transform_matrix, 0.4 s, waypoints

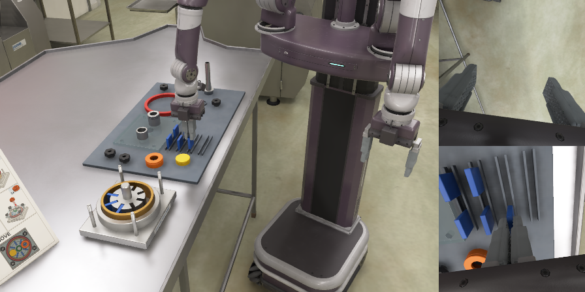R 409 -287 878, 0 0 -100, -34 94 0, 7. L 377 311 993, 0 0 -100, 0 100 0, 94. Base. Camera 1280 506 1630, -65 -51 -56, -59 80 -3
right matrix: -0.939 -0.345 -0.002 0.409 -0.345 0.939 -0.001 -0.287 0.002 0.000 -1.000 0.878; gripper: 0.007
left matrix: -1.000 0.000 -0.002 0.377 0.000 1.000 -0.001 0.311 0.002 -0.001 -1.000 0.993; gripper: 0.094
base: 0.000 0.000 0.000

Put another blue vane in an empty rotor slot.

right matrix: -0.672 -0.740 0.002 0.504 -0.740 0.672 0.005 -0.270 -0.005 0.002 -1.000 0.951; gripper: 0.000
left matrix: -1.000 0.000 -0.003 0.377 0.000 1.000 -0.001 0.312 0.003 -0.001 -1.000 0.993
